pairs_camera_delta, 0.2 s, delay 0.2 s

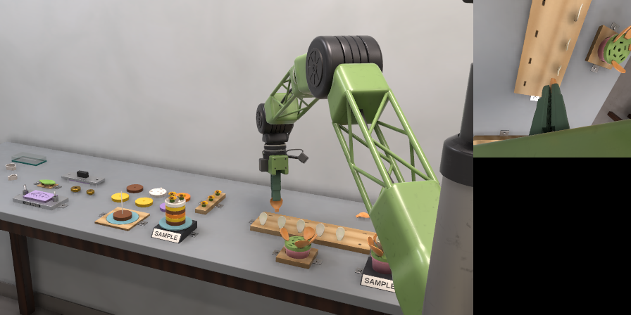R 113 129 1534, 3 99 10, 17 9 -98, 2. Base. Camera 695, 2 -95 -32

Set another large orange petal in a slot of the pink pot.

position x=+6 y=+12 z=-69 rotation rx=+4.3 ry=-36.8 rz=-16.0 grip=-2 | base forward=+0 left=+0 turn_left=+0.0
